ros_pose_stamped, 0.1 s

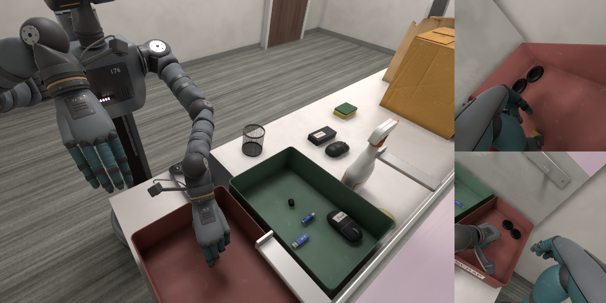R 503 -95 309, 0 0 -100, 100 0 0, 96, tips 15 -12 123, 21 106 124, 4 106 125, -13 107 122, -28 104 102. L 653 6 47, 17 -4 -98, -94 29 -18, 24, tips 15 -20 125, 15 -73 125, 6 -44 74, -9 -40 66, -22 -39 59. Camera 884 -110 634, -59 43 -68, 59 81 1
right_pose: {position: {x: 0.5032, y: -0.0953, z: 0.3092}, orientation: {x: -0.707, y: -0.707, z: 0.001, w: 0.001}}
right_gripper: {position: 0.0960}
right_thumb: {thumb_x: 0.0149, thumb_y: -0.0120, thumb_z: 0.1231}
right_index: {index_x: 0.0211, index_y: 0.1056, index_z: 0.1242}
right_middle: {middle_x: 0.0039, middle_y: 0.1063, middle_z: 0.1253}
right_ring: {ring_x: -0.0126, ring_y: 0.1067, ring_z: 0.1216}
right_little: {little_x: -0.0282, little_y: 0.1043, little_z: 0.1022}
left_pose: {position: {x: 0.6527, y: 0.0060, z: 0.0469}, orientation: {x: -0.593, y: 0.800, z: -0.069, w: 0.056}}
left_gripper: {position: 0.0235}
left_thumb: {thumb_x: 0.0147, thumb_y: -0.0200, thumb_z: 0.1247}
left_index: {index_x: 0.0148, index_y: -0.0734, index_z: 0.1252}
left_middle: {middle_x: 0.0063, middle_y: -0.0437, middle_z: 0.0742}
left_ring: {ring_x: -0.0095, ring_y: -0.0401, ring_z: 0.0656}
left_little: {little_x: -0.0216, little_y: -0.0394, little_z: 0.0593}

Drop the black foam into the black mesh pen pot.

right_pose: {position: {x: 0.5033, y: -0.0955, z: 0.3092}, orientation: {x: -0.707, y: -0.707, z: 0.002, w: 0.001}}
left_pose: {position: {x: 0.6525, y: 0.0095, z: 0.0514}, orientation: {x: -0.593, y: 0.800, z: -0.069, w: 0.056}}
left_gripper: {position: 0.0234}
left_thumb: {thumb_x: 0.0149, thumb_y: -0.0193, thumb_z: 0.1246}
left_index: {index_x: 0.0149, index_y: -0.0738, index_z: 0.1259}
left_middle: {middle_x: 0.0063, middle_y: -0.0439, middle_z: 0.0736}
left_ring: {ring_x: -0.0095, ring_y: -0.0402, ring_z: 0.0656}
left_little: {little_x: -0.0213, little_y: -0.0397, little_z: 0.0588}
